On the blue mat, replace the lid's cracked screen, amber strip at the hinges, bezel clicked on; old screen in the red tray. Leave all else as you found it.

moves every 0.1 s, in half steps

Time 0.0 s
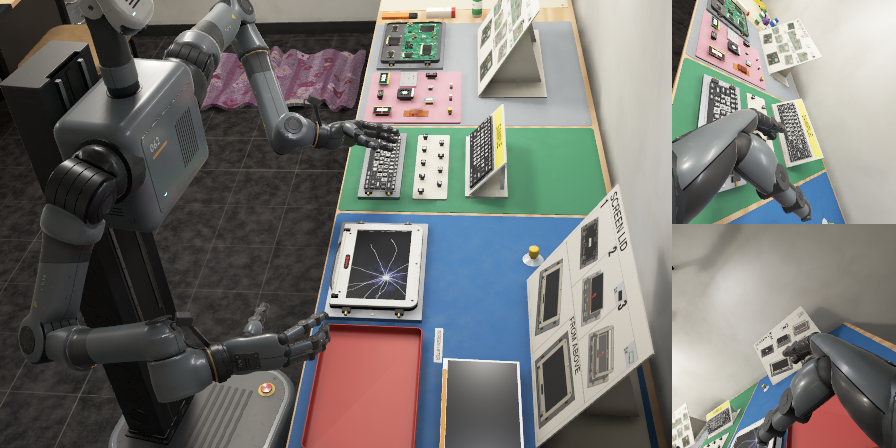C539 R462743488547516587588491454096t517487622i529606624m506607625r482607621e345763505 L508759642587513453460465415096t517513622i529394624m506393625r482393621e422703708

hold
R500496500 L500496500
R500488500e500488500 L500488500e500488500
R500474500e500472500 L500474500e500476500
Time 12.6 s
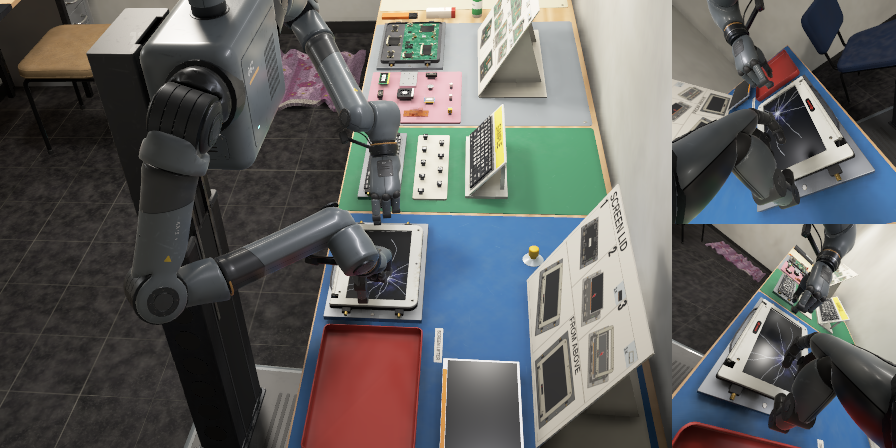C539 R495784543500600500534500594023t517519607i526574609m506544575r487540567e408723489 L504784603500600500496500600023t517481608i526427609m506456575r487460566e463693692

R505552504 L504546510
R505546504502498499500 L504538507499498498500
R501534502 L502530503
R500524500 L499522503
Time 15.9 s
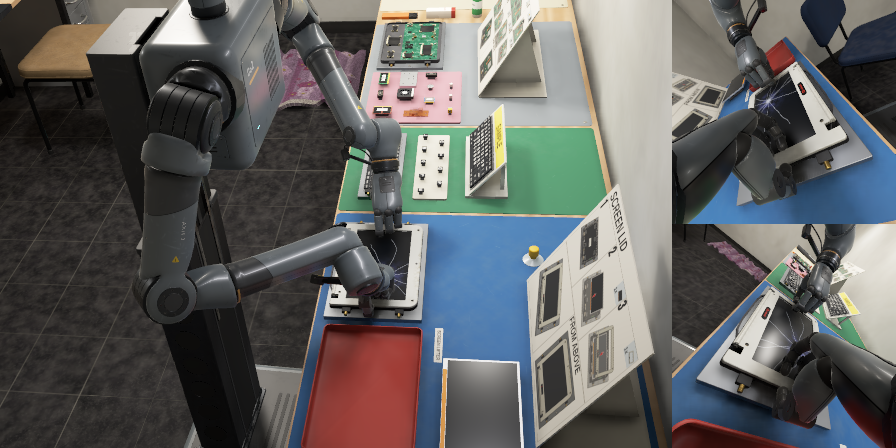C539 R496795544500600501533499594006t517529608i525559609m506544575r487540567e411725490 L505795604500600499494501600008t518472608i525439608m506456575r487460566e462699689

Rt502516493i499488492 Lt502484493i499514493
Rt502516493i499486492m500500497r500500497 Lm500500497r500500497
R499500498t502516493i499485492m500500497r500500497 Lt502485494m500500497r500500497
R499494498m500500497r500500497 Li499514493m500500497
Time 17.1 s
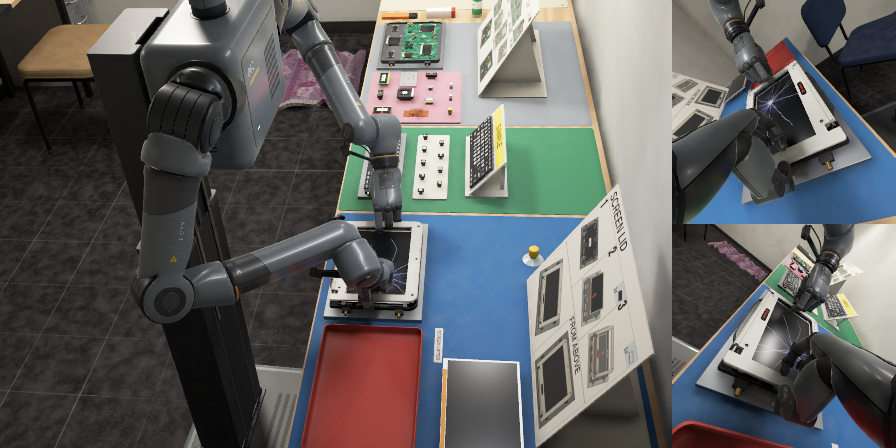C539 R496791543500600500533500594003t517532607i525559610m506544564r487541557e410725491 L505791605500600500494500600005t517469607i525440609m506456564r487459557e462697690

R499480498 L500472500m500499499r500499499
R499480498 L498474501
L498484501
hold
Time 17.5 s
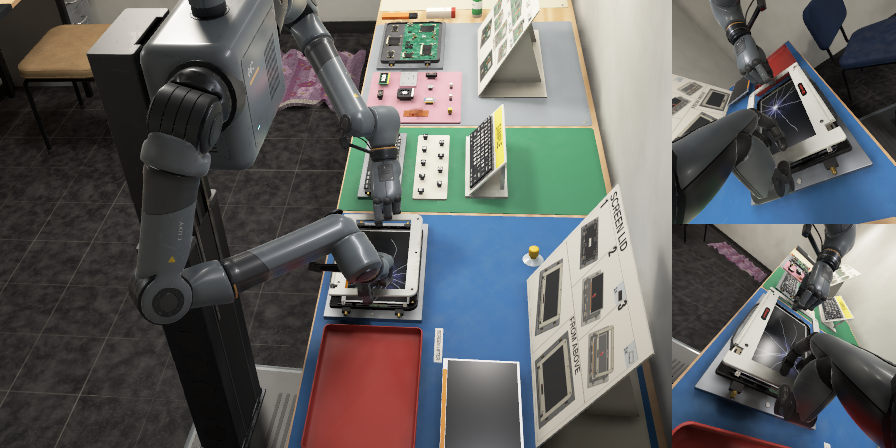C539 R496787543500600500533500594003t516532607i525559610m506544564r487542557e409724490 L505786604500600500494500600005t517469607i525439609m506455563r486458556e462695692

R500500500
hold
Rt502511495i499487491m500501499r500501500 Lt503486494i499515492
R499500498t501504498i500495497m500501500 Lt503489495i499513493
Rt500499500i500501500m500499500r500499500 Lt502491496i499511494
Rt500498500i500501500m500499501r500499500 Lt502492497i499510495
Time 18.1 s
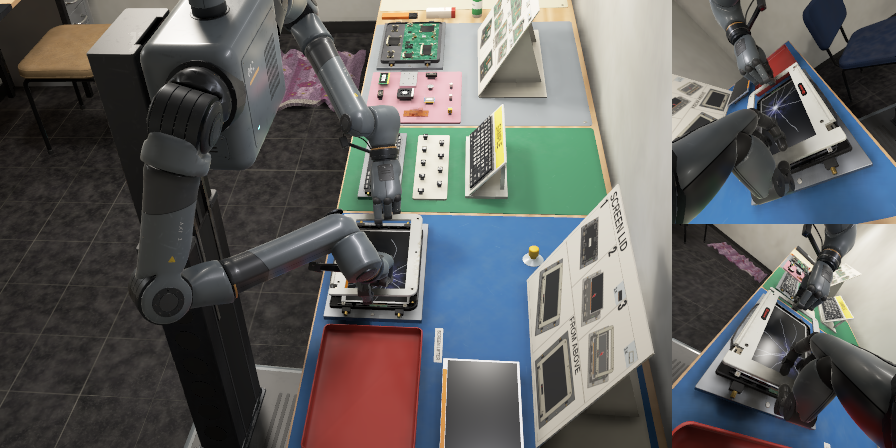C539 R496787543500600500533500594003t517532607i525560610m506545564r486543557e409724490 L505786604500600500494500600005t517469608i525439609m506455563r486458556e462695692

Rt500497500i500502500 Lt502493497i499509495
Rt500496500i500502500
Rt500494500i501506499m500500501r500500502 Lt502497499i500506497m500500501r500500501
Rt500490500i501512498m500500506r500499505 Lt502498499i500505497m500501502r500500502
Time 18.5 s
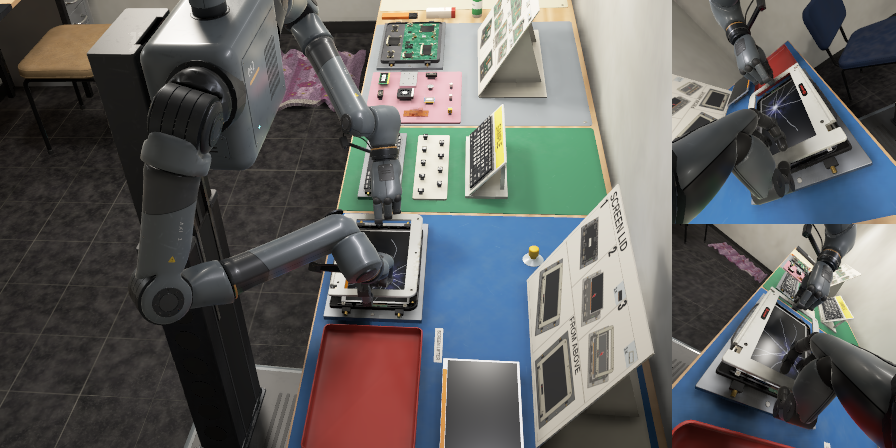C539 R496787543500600500533500594009t516528607i525564610m506544564r487542557e409724489 L505786605500600500494500600006t517469608i525440609m506455563r486458556e462694692

Rt500486503i501514499r500498506 Lm500501503r500501503
Rt501490501m500500506r500499506 Lt501497499m500501503r500501503
Rm500500505r500500505 L500500500
Rm500500504
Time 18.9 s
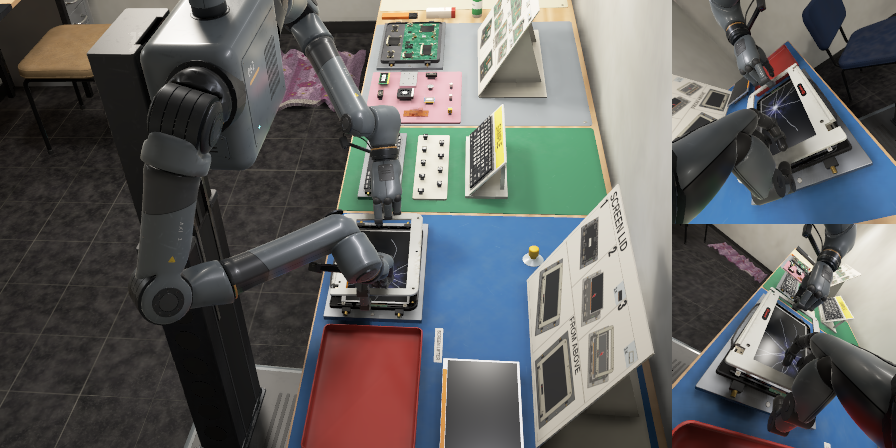C539 R496787543500600500533500595028t517516609i527577609m506544572r487540564e409724489 L505786605500600500494500600006t517470607i525440609m506456567r487459560e462694692

R500494500m500500503r500500502 Lm500500501r500500501
R500464500
R500432500
R500416500
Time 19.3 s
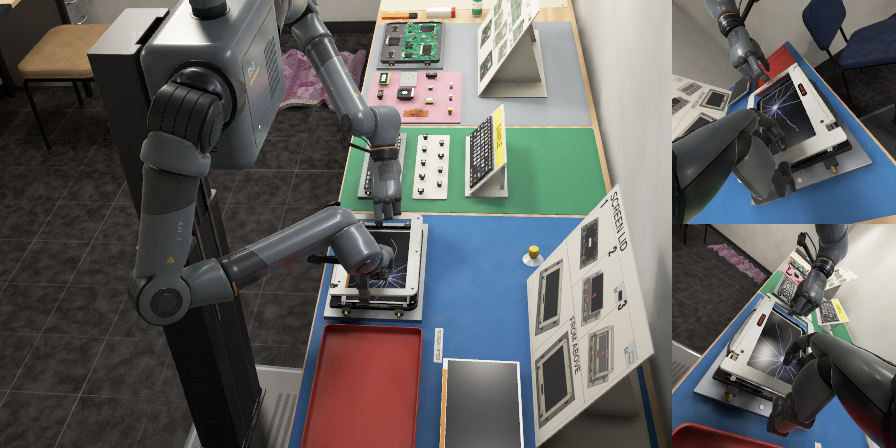C539 R496780543500600500533500594028t517515608i527578609m506544575r487540566e409723488 L505786605500600500494500600006t517470607i525440609m506456568r487459560e462694692

R499420498e500496493
R500450500
hold
R500498500
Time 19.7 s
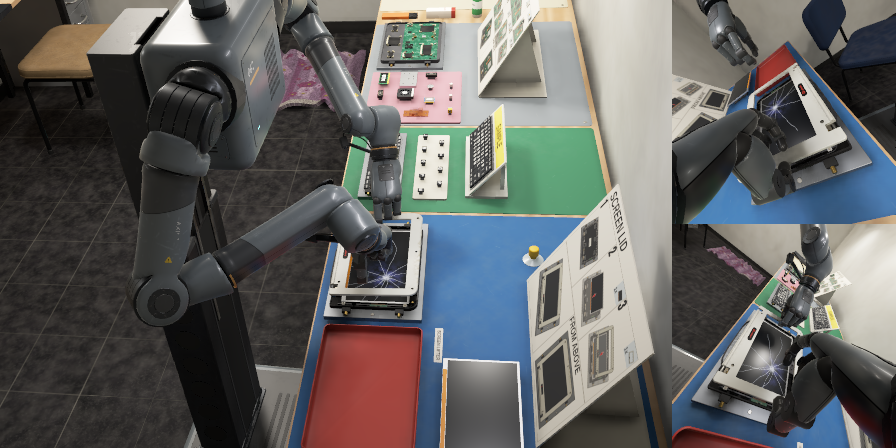C539 R496769543500600500533500594028t517515608i527578609m506544575r487540566e409723487 L505786605500600500494500600006t517470607i525440609m506456568r487459560e462694692

hold
hold
Rt500498503i500503505m500500504
Rt500492511i501512513m500504522
Rt499481514i502522514m500526542
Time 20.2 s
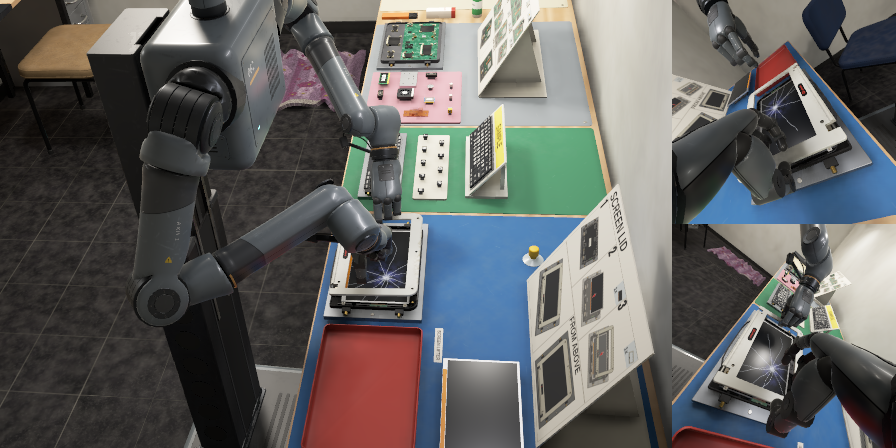C539 R496769543500600500533500594038t517511616i527586619m506544589r487540566e409723487 L505786605500600500494500600006t517470607i525440609m506456568r487459560e462694692

Rt500475510i502523508m500549543
Rm500558527
Ri501506499m500537508
Rt500496499m500520500
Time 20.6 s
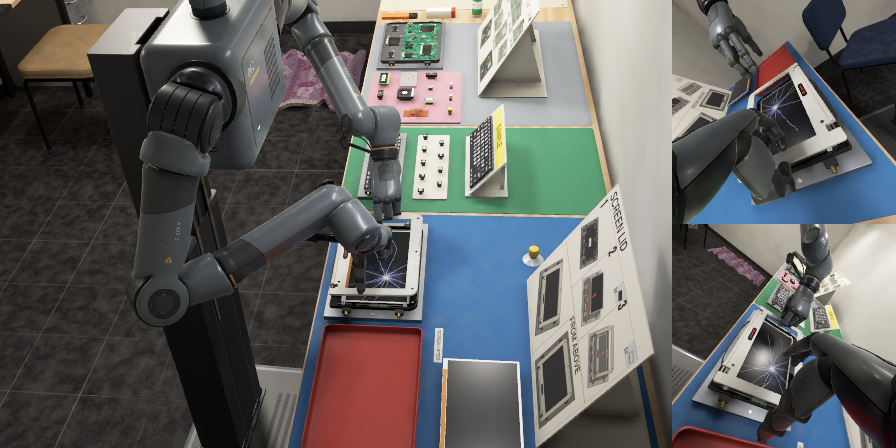C539 R496769543500600500533500594096t517489622i529605624m506600625r487540566e409723487 L505786605500600500494500600006t517470607i525440609m506456568r487459560e462694692

hold
R507500503t500502500i499493501m500497500 L500498504
R540506515501510494500t500508502i499487502m500488500 L503490520
R574510529503520489500t500511501i499485501m500488500 L505484539
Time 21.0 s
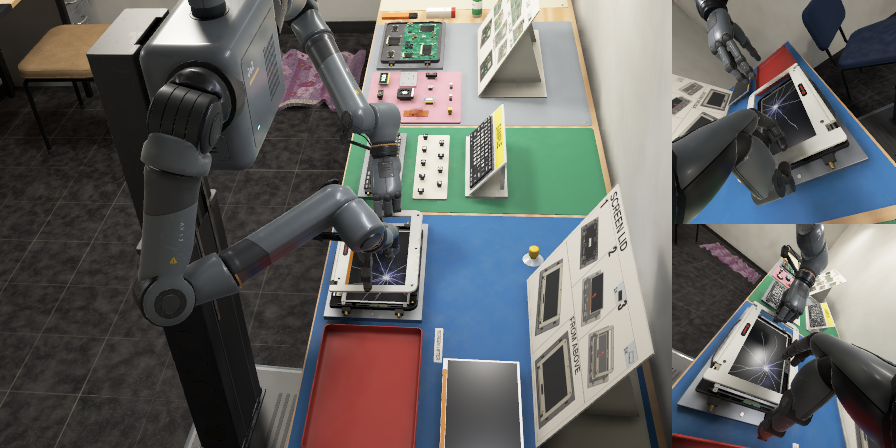C539 R501769545503600501537498593088t517492623i528596625m506597625r487540566e411724488 L505785607500600500494500600006t517470607i525440609m506456568r487459560e462692693

R591512538503522486500t500514501i499487500m500488500 L507482550
R595512540505524485500t500512500i499489500m500488500e547528553 L508484554498500501500e503446520
R594512538504524483500t500512500i500495500m500489500e543526558 L506490562
R593512537504524483500t500505500i500495500m500495500e546522559 L505494570
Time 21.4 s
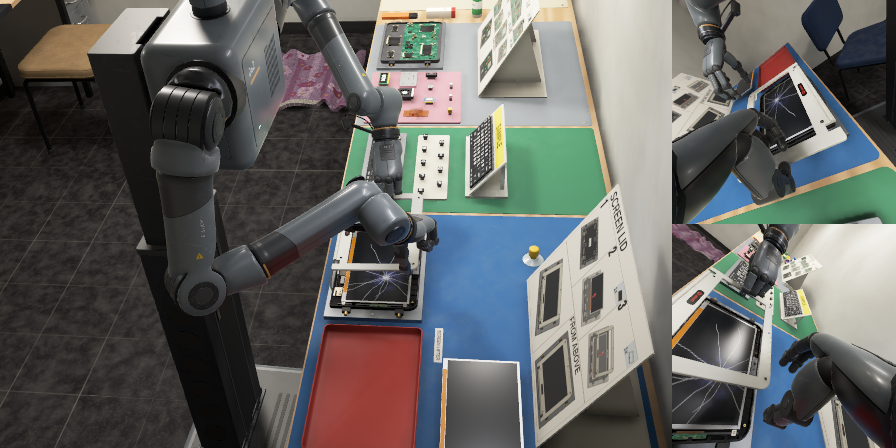C539 R520772552511599502551492586062t517506624i527585625m506585625r487540566e422730499 L507782618500600500494500600006t517470607i525440609m506456568r487459560e463681697

R593512537504524483500t500505500m500497500e546516559 L507498573
R594512538504524483500t500502500i500499500e552510546 L508500575
R592514539504524483500t500506500i500498500m500496500r500500499e562502521 L507502576
R592514539504524483500t499500500i500499500m500499500r500500501e571498508 L507500573
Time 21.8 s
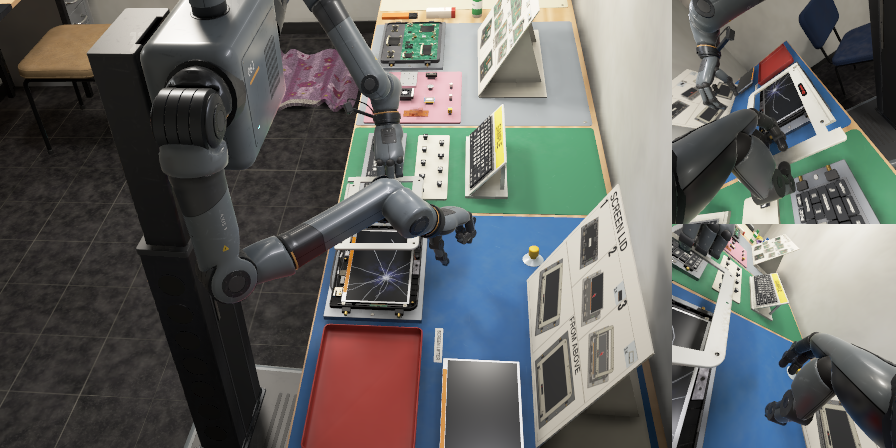C539 R543775561524597502565483574053t517512624i527582625m506581625r487540566e434732508 L508782636500600500495500600006t517470607i525440609m506456568r487459560e464670699

R593514537504524483500t500501500i500499500e574494513 L506500571
R593512537504524483500i500501500r500500501e572492526 L506500571
R594512538504524483500m500501500e571488539 L507500573
R595512540504524483500e569484551 L507500576
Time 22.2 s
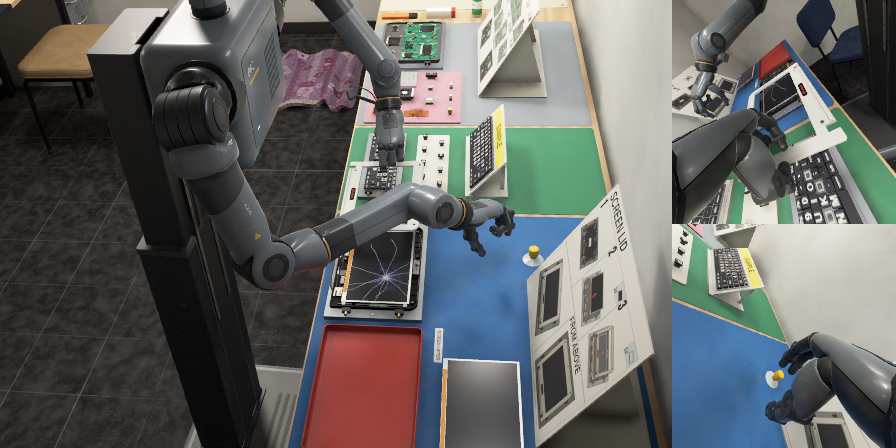C539 R564778569534594499575474560053t517512624i527582625m506582625r487540567e450730513 L510782652500600500495500600006t517470607i525440609m506456568r487459560e462666700

R595512540504524483500e569480566 L506500574
R586512536505522485500e562474574 L505500572
R552508524504514491500e537482552 L507500573500498500500
R515502509501504494500e510494520 L506500567
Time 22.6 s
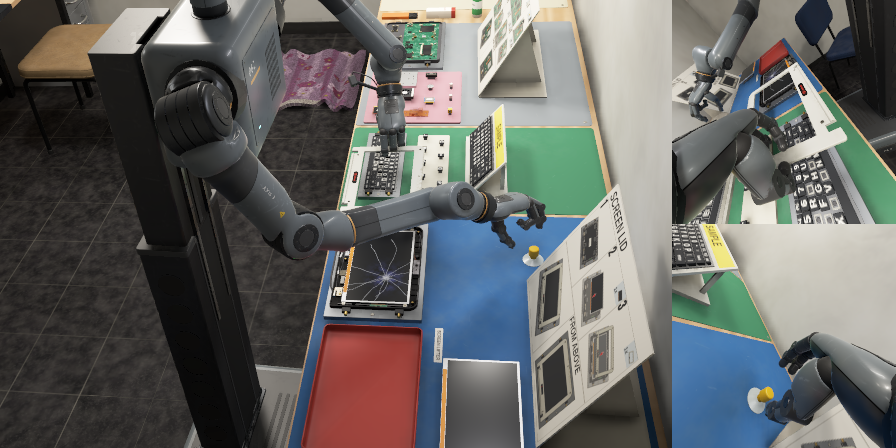C539 R579780575541591496580467550054t517512624i527582625m506582625r487540567e463726526 L512782668500600499494501600006t517470607i525440609m506456568r487459560e460665700

L502500541
hold
R499500498
hold
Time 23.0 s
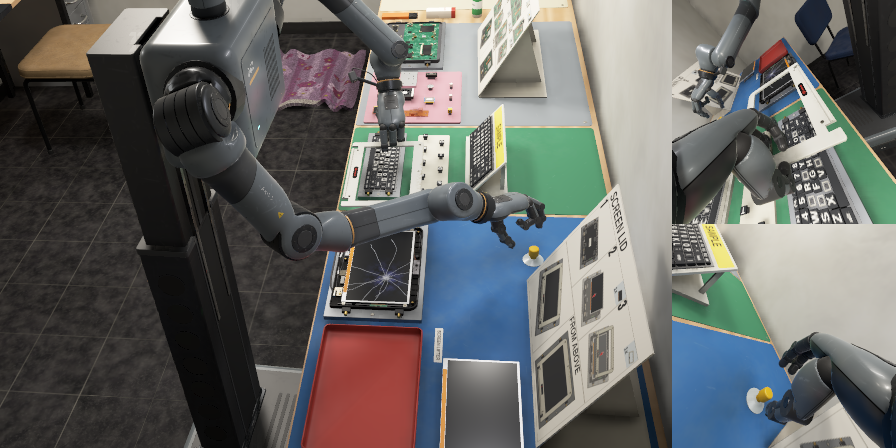C539 R578780575542591496580466550054t517512624i527582625m506582625r487540567e462726526 L512782671500600500494500600006t517470607i525440609m506456568r487459560e460666700

hold
hold
hold
hold
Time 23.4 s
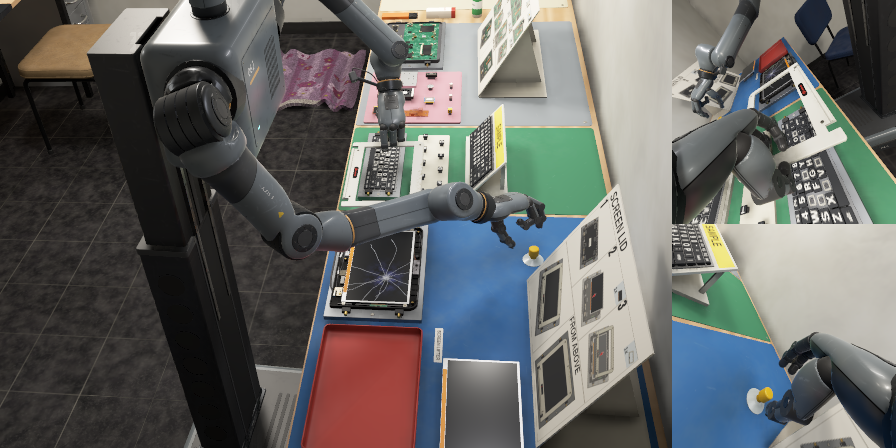C539 R578780575542591496580466550054t517512624i527582625m506582625r487540567e462726526 L512782671500600500494500600006t517470607i525440609m506456568r487459560e460666700

hold
hold
Re514496477
R499500503e527490455
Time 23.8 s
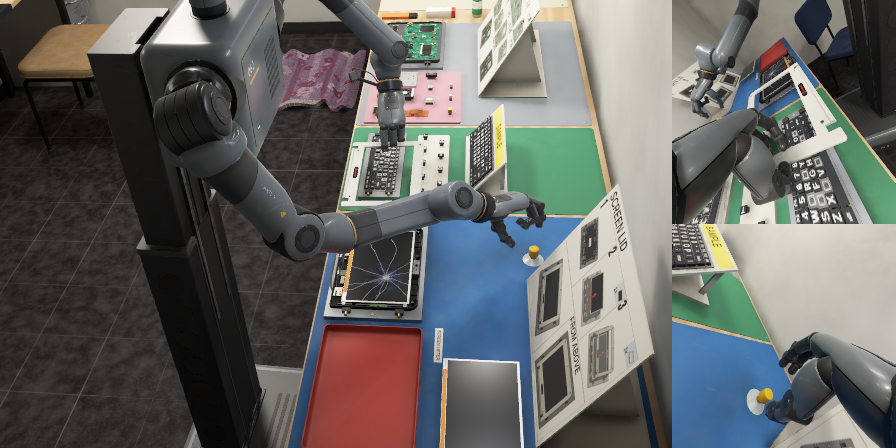C539 R578780575542591496580466550054t517512624i527582625m506582625r487540567e463725524 L512782672500600500494500600006t517470607i525440609m506456568r487459560e460666700

R499502498e532486450
R499502498e535482450
Re539476453
R498502501501498502500e539472457
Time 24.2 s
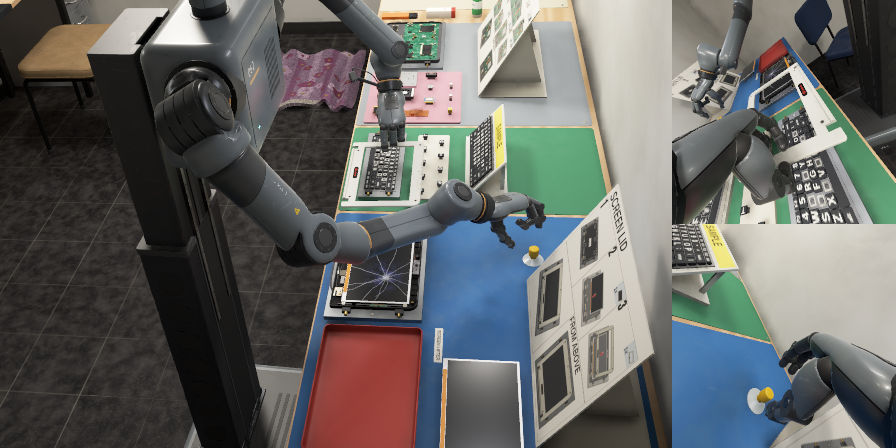C539 R579780575542591496580465550054t517512624i527582625m506582625r487540567e471722514 L512782671500600500494500600006t517470607i525440609m506456568r487459560e460666700

Re541468460
R497502499e543464464
Re545460470
Re545456477
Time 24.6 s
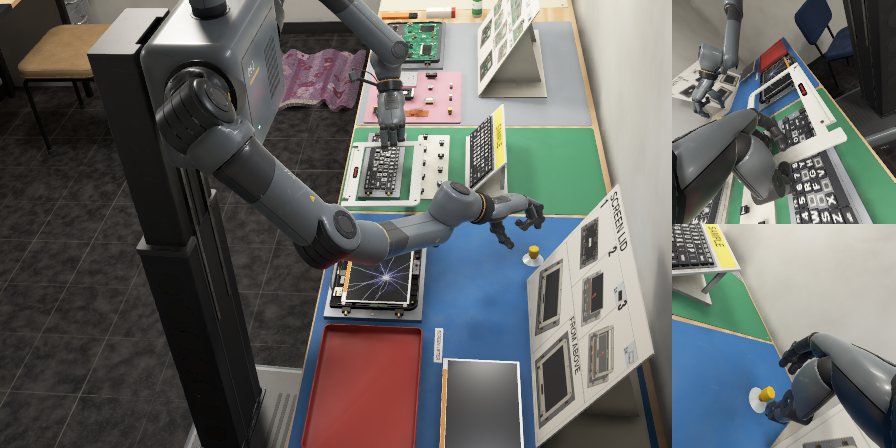C539 R578780575542591496579465550054t517512624i527582625m506582625r487540567e479714506 L512782671500600500494500600006t517470607i525440609m506456568r487459560e460666700

R502504499499500503500t500503500i500497500m500497500e541458486
R509524495t500505500i500495500m500495500e527478509
R517544494500500500500m500495500e509500534
R517542497t500504500i500495500m500495500e498510543
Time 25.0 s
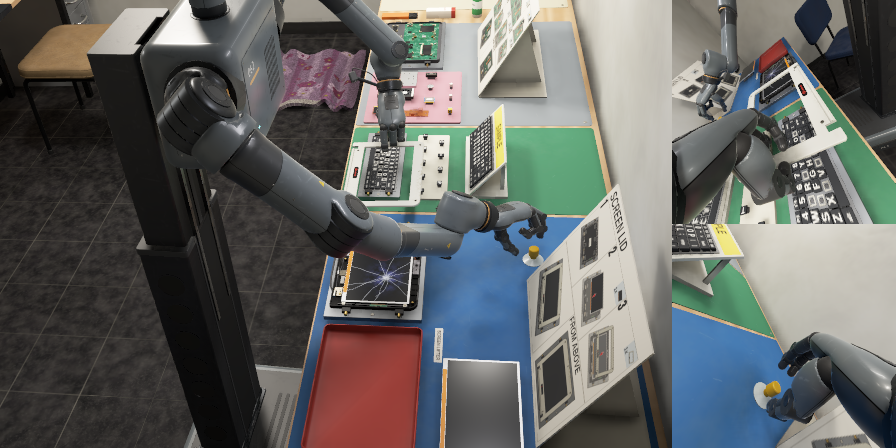C539 R581786574542591495580466550045t517516624i526578625m506577625r487540567e485709508 L512782671500600500494500600006t517470607i525440609m506456568r487459560e460666700

R512532497t500504500i500495500m500495500
R511526498t500504500i500495500m500495500
R511524498t500504500i500495500m500495500
R506516499t500504500i500495500m500495500
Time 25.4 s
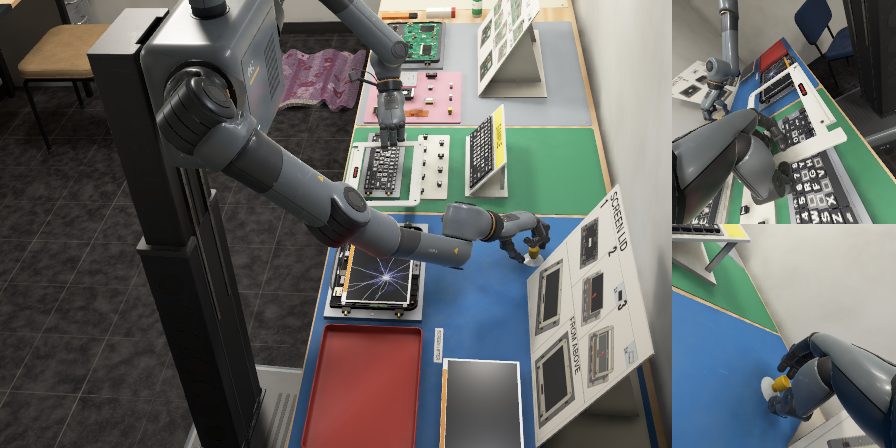C539 R583791574542591496580466550036t517520624i526572625m506572625r487540567e484711516 L512782671500600500494500600006t517470607i525440609m506456568r487459560e460666700

Rt500504500i500495500m500495500
Rt500504500i500495500m500495500
Rt499504500i500495500m500495500
Rt499504500i500495500m500495500
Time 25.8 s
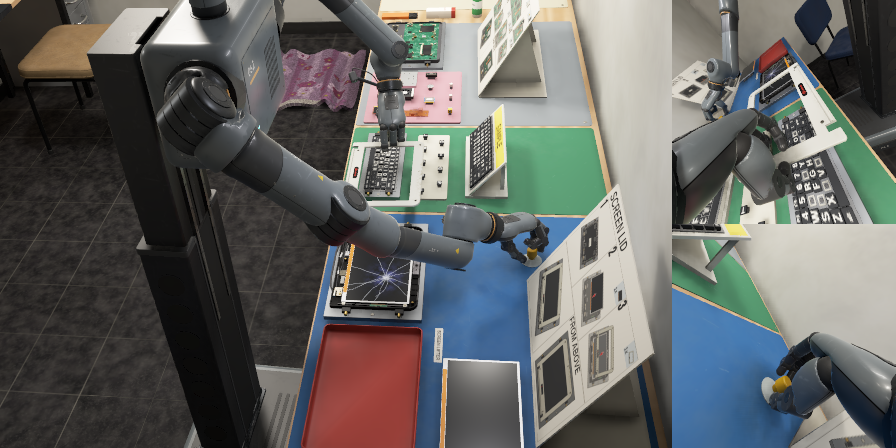C539 R583792574542591496580466550024t517525624i525566625m506565625r487540567e484711518 L512782671500600500494500600006t517470607i525440609m506456568r487459560e460666700

Rt500505500i500495500m500495500
Rt500505500i499495500m500495500
Rt501500500i499495500m500499500
Rt500499500i499494500
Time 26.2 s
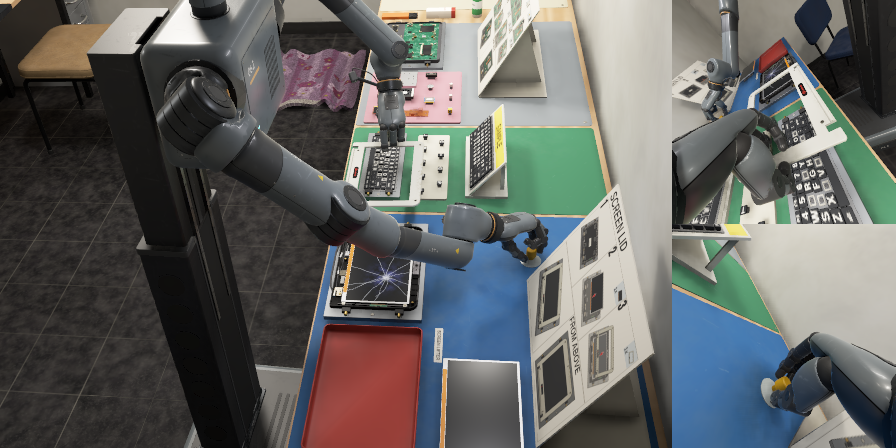C539 R583792574542591496580466550018t517527624i525560625m506563625r487540567e484711518 L512782671500600500494500600006t517470607i525440609m506456568r487459560e460666700

Rt500503500i500499500m500498499
Rt501518495i500494497m500491496r500500498
Rt503529490i499489495m500486494r500500497
Rt503529489i499487495m500486494
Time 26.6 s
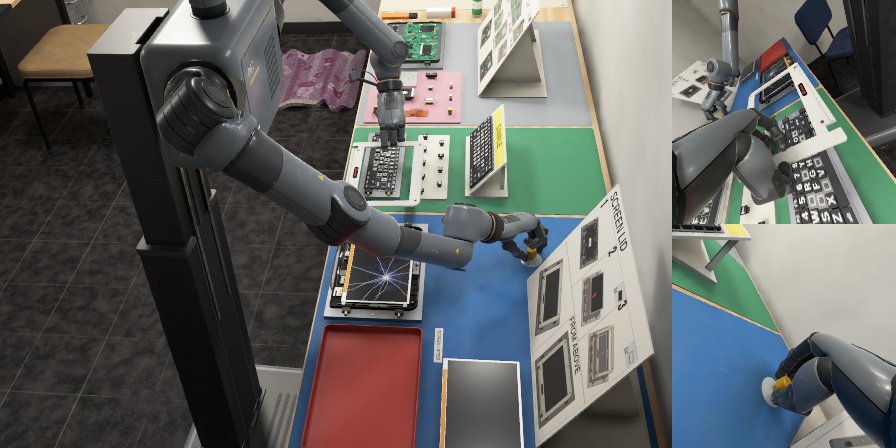C539 R583792574542591496580466550013t517530623i525559624m506561625r487540565e484711518 L512782671500600500494500600006t517470607i525440609m506456568r487459560e460666700

Rm500486494r500500497
Rr500500497
Rt503526490r500500497
R498494501r500500497
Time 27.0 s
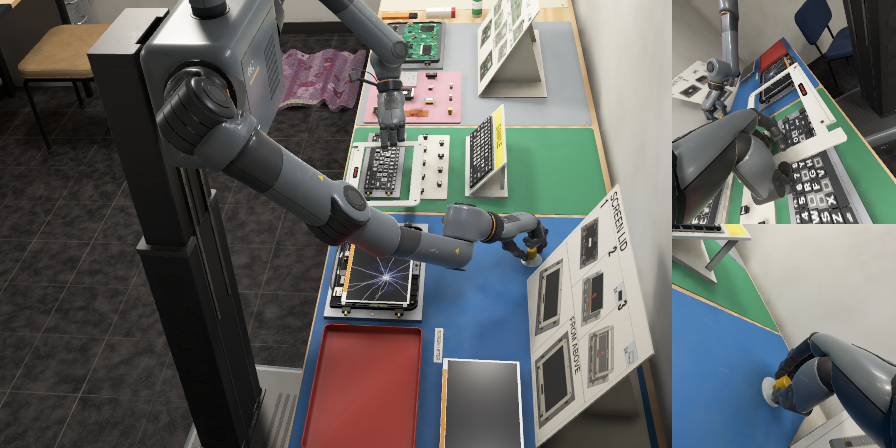C539 R583792574542591496580466550013t517530623i525559624m506561625r487540562e484711518 L512782671500600500494500600006t517470607i525440609m506456568r487459560e460666700

R492472498
R479450496r500500497
R464446494500502500500t503528489i499487494m500485493
R449454494500504500500t504531487i499485494m500483492r500501498e496484429
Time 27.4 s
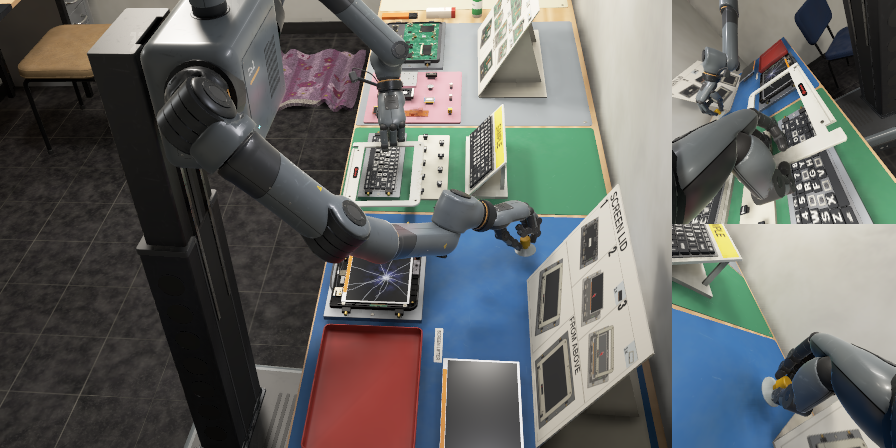C539 R578782573542591495580466549013t517530623i525558624m506561625r487540558e484710505 L512782671500600500494500600006t517470607i525440609m506456568r487459560e460666700

R425470497500508500500t504535484i499483493m500482491e484496437
R404484500500510500500t505536483i499483493m500481491r500501499e467510447
R393492502500512500500r500501499e458520458
R392492503500514500500r500501499e454522467 L498498501
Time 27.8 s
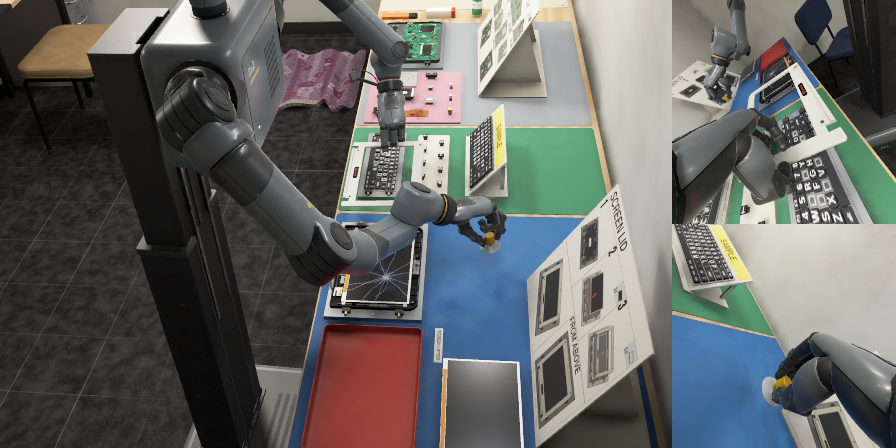C539 R557779573541591492584466543012t517531623i525558624m506561625r487542557e478711493 L512782671500600500494500600006t517470607i525440609m506456568r487459560e460666700

R391494502500514500500e453524473
R392494501500512500500e451524478
R391496502500512500500e448526485 L500500500
R392496503500514500500e448526492
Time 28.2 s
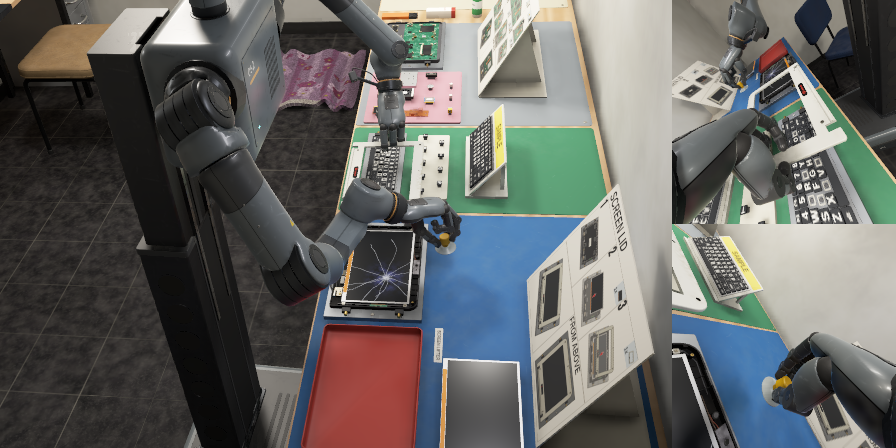C539 R533778573540591489587466535012t517531623i525558624m506561625r487542557e467716488 L512782671500600500494500600006t517470607i525440609m506456568r487459560e460665700

R393494502499514498500e449526497
R392494503499512498500e448526499
R392494503500514500500e447526502
R396498503500514500500e448524506
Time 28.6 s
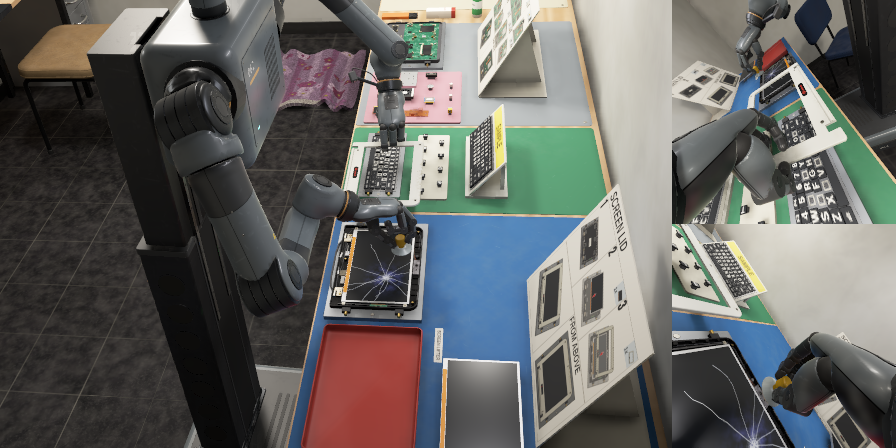C539 R510777573538591484590466526012t517531623i525558624m506561625r487542557e456721487 L512782672500600500494500600006t517470607i525440609m506456568r487459560e460666700

R421514502500510500500
R453530503
R480526503501502497500
R494510501
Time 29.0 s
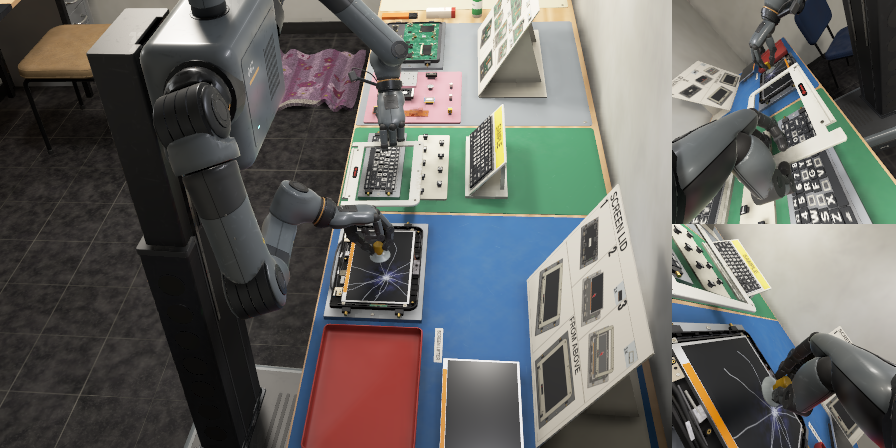C539 R501781573539591483591465523012t517531623i525558624m506561625r487542557e449724489 L512782672500600500494500600006t517470607i525440609m506456568r487459560e460666700

R500500500500500500500
hold
hold
hold
hold
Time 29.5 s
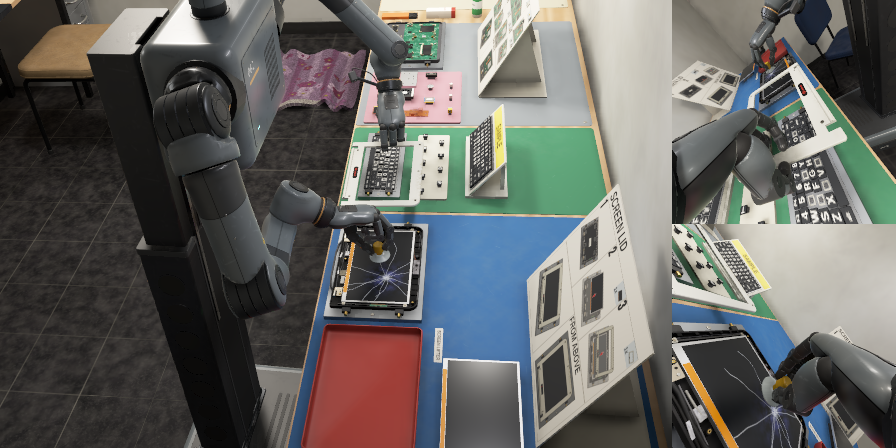C539 R501781573539591483591466523012t517531623i525558624m506561625r487542557e449724489 L512782672500600500494500600006t517470607i525440609m506456568r487459560e460666700

R504516502502500515500
R505530504502502527500
R502526503503502520500
R501518502
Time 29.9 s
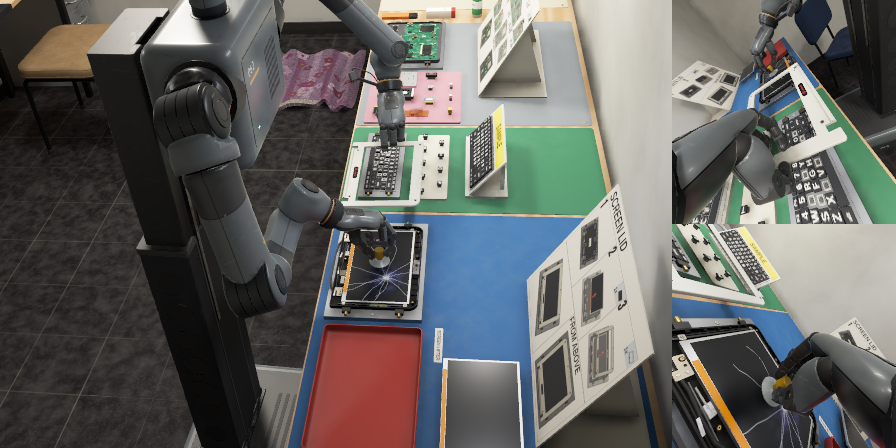C539 R501786574527595484595477522012t517531623i525558624m506561625r487542557e449725490 L512782672500600500494500600006t517470607i525440609m506456568r487459560e460666700

R500514500
R498512501
R498508501
hold
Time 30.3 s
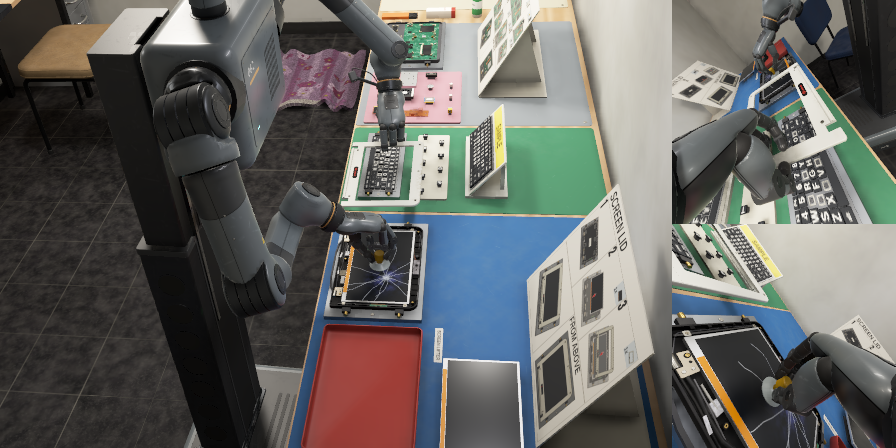C539 R501788574527595484595477522012t517531623i524558624m506561625r487542557e448725490 L512782672500600500494500600006t517470607i525440609m506456568r487459560e460665700

hold
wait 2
R499498498e508496498
R499490498
R502480499
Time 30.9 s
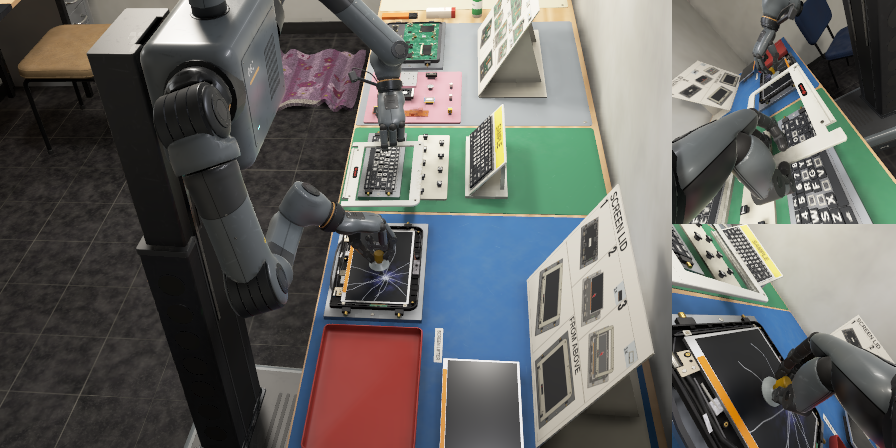C539 R501787574526595484595477522012t517531623i525558624m506561625r487542557e449725490 L512782672500600500494500600006t517470607i525440609m506456568r487459560e460666700

R500472500
R500468500
R500468500
R500478500
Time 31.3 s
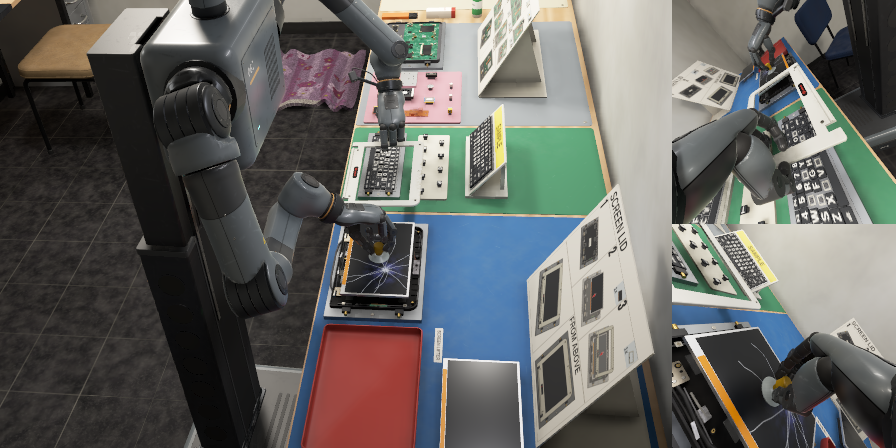C539 R501781574526595485595477522012t517531623i525558624m506561625r487542557e449724489 L512782672500600500494500600006t517470607i525440609m506456568r487459560e460666700

hold
hold
hold
hold
R495498454
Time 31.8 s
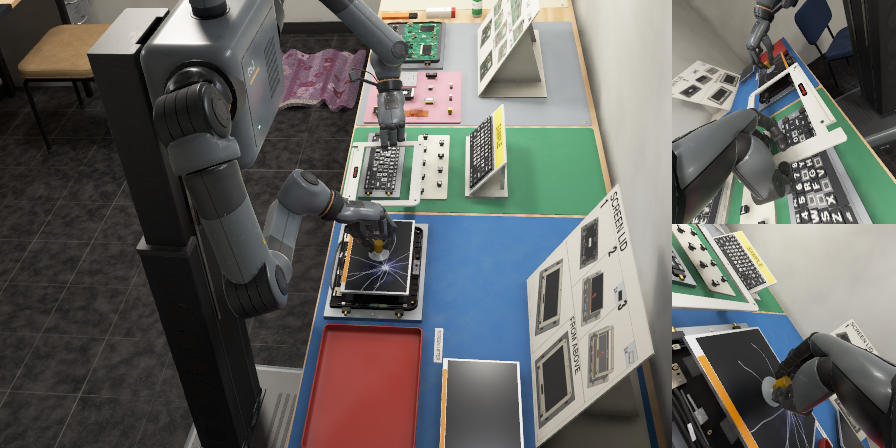C539 R501780574526595485595477522012t517531623i525558624m506561625r487542557e449724488 L512782672500600500494500600006t517470607i525440609m506456568r487459560e460666700

R491498409498498501500e485458418
R487500388e482442406
R487500388e476436411
R488500392e470432420
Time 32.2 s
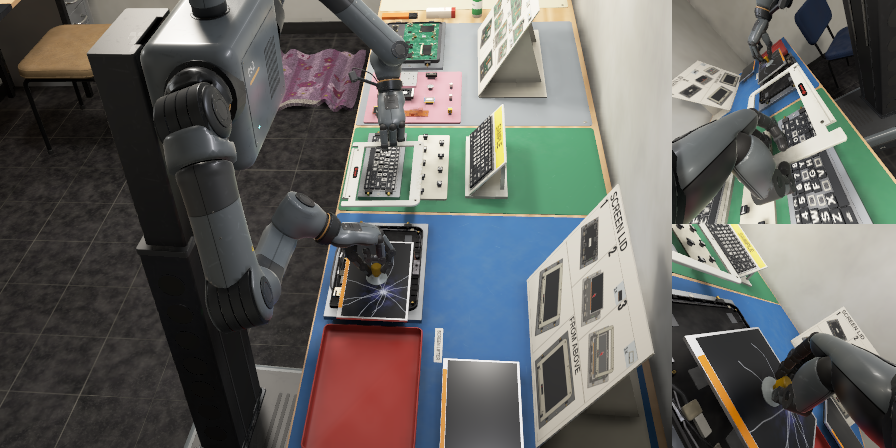C539 R499780552526595484595478523012t517531623i525558624m506561625r487542557e445713470 L512782671500600500494500600006t517470607i525440609m506456568r487459560e460666700

R490498396499500498500e469428427
R489498394e469422435
R488500392e469418442
R489500391e470418451
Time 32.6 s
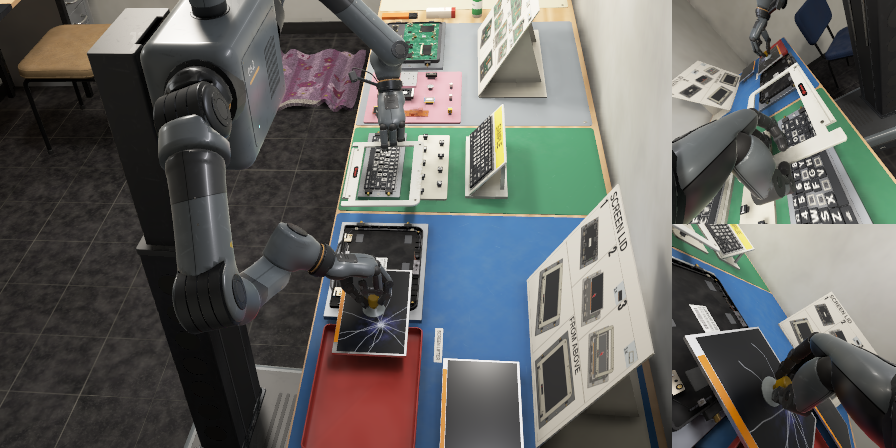C539 R496780529527595484594477523012t517531623i525558624m506561625r487542557e438696456 L512782672500600500494500600006t517470607i525440609m506456568r487459560e460666700

R489500391e468418459
R489500391498500501500e470418467
R488500392e473422475
R490500393e474426481
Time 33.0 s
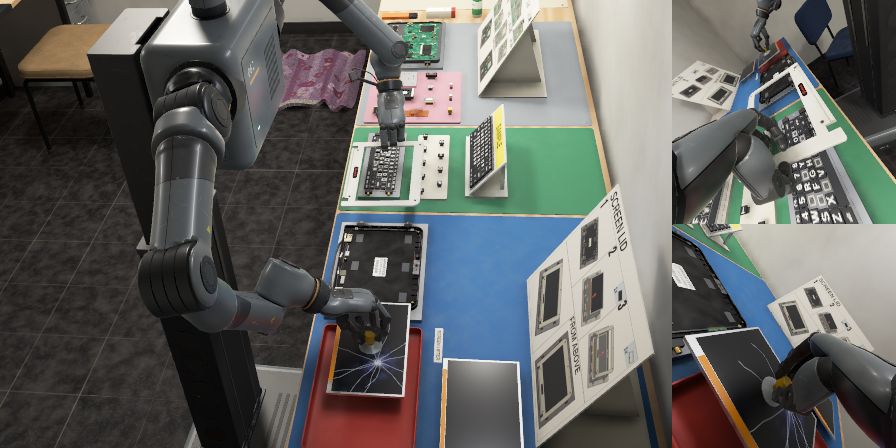C539 R494780509527595484594477524012t517531623i525558624m506561625r487542557e431679448 L512782671500600500494500600006t517470607i525440609m506456568r487459560e460666700

R490500400499498498500e478436488
R493500439
R498500478
hold
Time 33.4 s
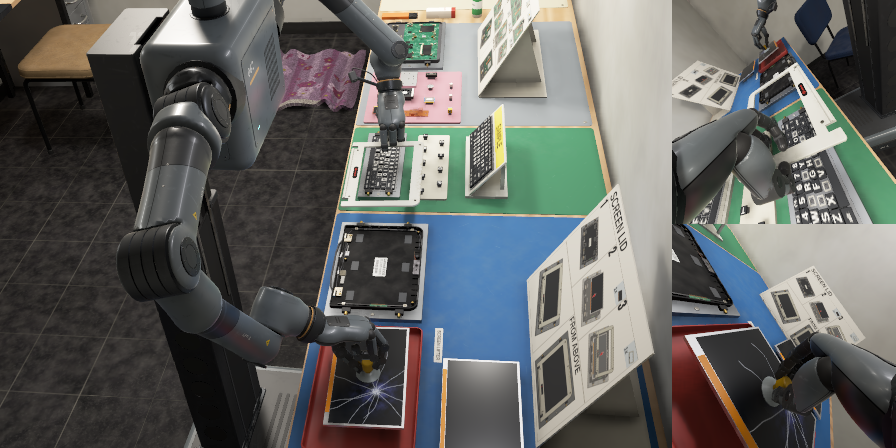C539 R492780492528595484594477525012t517531623i525558624m506561625r487542557e428670447 L512782671500600500494500600006t517470607i525440609m506456568r487459560e460666700

hold
R499498503
hold
hold
